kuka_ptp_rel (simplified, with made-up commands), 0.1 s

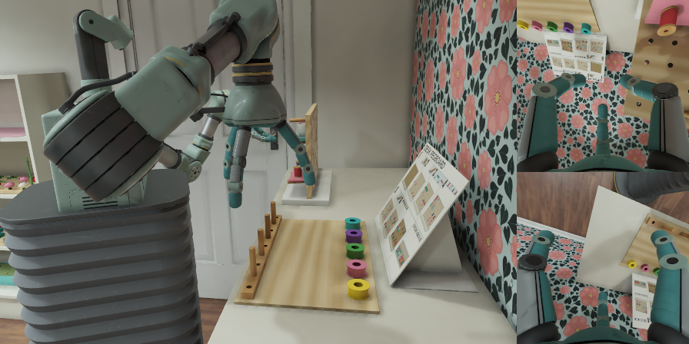R joints 144 77 -106 118 -128 156 104, 304 -409 351, 0 0 -100, 57 82 0, 142, tips 0 -82 147, 71 41 147, -71 41 147. L joints 35 42 21 107 120 -121 -28, 529 373 282, 67 -55 -49, 23 79 -57, 57, tips 0 37 146, 32 -18 146, -31 -18 146. Torso joints 398. Base. Camera 184 -995 530, 20 94 -26, 98 -22 -5

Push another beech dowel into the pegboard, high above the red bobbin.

R: PTP_REL {A1 0.06, A2 -0.02, A3 -0.03, A4 -0.04, A5 -0.03, A6 0.06, A7 -0.06}
L: PTP_REL {A1 2.24, A2 0.53, A3 -5.46, A4 2.14, A5 -0.49, A6 0.36, A7 5.61}
L: GRIP(57.5)
